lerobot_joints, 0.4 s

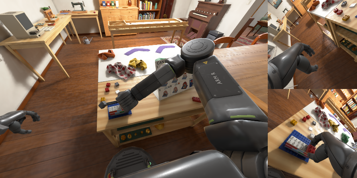R joints 102 19 -118 123 -134 77 -65, 399 -24 94, 1 0 -100, 100 1 1, 26, tips 13 23 124, 23 64 125, 6 64 124, -10 43 55, -22 42 51. L joints 65 102 -77 124 71 -40 26, 359 431 131, 0 0 -100, -100 9 0, 42, tips 15 -18 124, 24 -75 125, 7 -75 126, -10 -41 66, -21 -39 60. Torso joints 279. Base. Head -13 46. Camera 92 -16 587, 64 -16 -75, -23 -97 1
{"right_j1.pos": 102.3, "right_j2.pos": 18.8, "right_j3.pos": -117.7, "right_j4.pos": 122.9, "right_j5.pos": -133.6, "right_j6.pos": 77.3, "right_j7.pos": -64.7, "right_grip.pos": 27, "right_thumb_x.pos": 13.3, "right_thumb_y.pos": 22.9, "right_thumb_z.pos": 123.9, "right_index_x.pos": 22.8, "right_index_y.pos": 63.8, "right_index_z.pos": 124.7, "right_middle_x.pos": 6.4, "right_middle_y.pos": 64.1, "right_middle_z.pos": 123.8, "right_ring_x.pos": -10.2, "right_ring_y.pos": 42.9, "right_ring_z.pos": 55.5, "right_little_x.pos": -22.1, "right_little_y.pos": 41.9, "right_little_z.pos": 50.5, "left_j1.pos": 65.3, "left_j2.pos": 102.5, "left_j3.pos": -77.2, "left_j4.pos": 123.8, "left_j5.pos": 71.2, "left_j6.pos": -40.3, "left_j7.pos": 25.9, "left_grip.pos": 44, "left_thumb_x.pos": 14.7, "left_thumb_y.pos": -17.9, "left_thumb_z.pos": 124.3, "left_index_x.pos": 24.1, "left_index_y.pos": -74.8, "left_index_z.pos": 125.1, "left_middle_x.pos": 6.6, "left_middle_y.pos": -75.1, "left_middle_z.pos": 125.6, "left_ring_x.pos": -9.6, "left_ring_y.pos": -40.6, "left_ring_z.pos": 66.0, "left_little_x.pos": -21.0, "left_little_y.pos": -39.4, "left_little_z.pos": 59.7, "t1.pos": 278.9, "forward.pos": 0.0, "left.pos": 0.0, "turn_left.pos": 0.0, "pan.pos": -13.4, "tilt.pos": 46.0}

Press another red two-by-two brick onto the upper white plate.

{"right_j1.pos": 104.1, "right_j2.pos": 19.1, "right_j3.pos": -116.1, "right_j4.pos": 123.6, "right_j5.pos": -130.6, "right_j6.pos": 77.8, "right_j7.pos": -65.9, "right_grip.pos": 33, "right_thumb_x.pos": 13.0, "right_thumb_y.pos": 19.4, "right_thumb_z.pos": 124.1, "right_index_x.pos": 22.8, "right_index_y.pos": 67.4, "right_index_z.pos": 125.1, "right_middle_x.pos": 6.3, "right_middle_y.pos": 67.2, "right_middle_z.pos": 123.9, "right_ring_x.pos": -10.4, "right_ring_y.pos": 43.1, "right_ring_z.pos": 55.2, "right_little_x.pos": -21.6, "right_little_y.pos": 41.9, "right_little_z.pos": 50.5, "left_j1.pos": 65.3, "left_j2.pos": 102.6, "left_j3.pos": -77.1, "left_j4.pos": 124.0, "left_j5.pos": 71.2, "left_j6.pos": -40.3, "left_j7.pos": 25.9, "left_grip.pos": 44, "left_thumb_x.pos": 14.7, "left_thumb_y.pos": -17.7, "left_thumb_z.pos": 124.3, "left_index_x.pos": 24.1, "left_index_y.pos": -75.4, "left_index_z.pos": 125.1, "left_middle_x.pos": 6.6, "left_middle_y.pos": -75.0, "left_middle_z.pos": 125.6, "left_ring_x.pos": -9.6, "left_ring_y.pos": -40.5, "left_ring_z.pos": 65.7, "left_little_x.pos": -21.2, "left_little_y.pos": -39.5, "left_little_z.pos": 59.5, "t1.pos": 278.9, "forward.pos": 0.1, "left.pos": 0.1, "turn_left.pos": 0.0, "pan.pos": -13.5, "tilt.pos": 46.0}
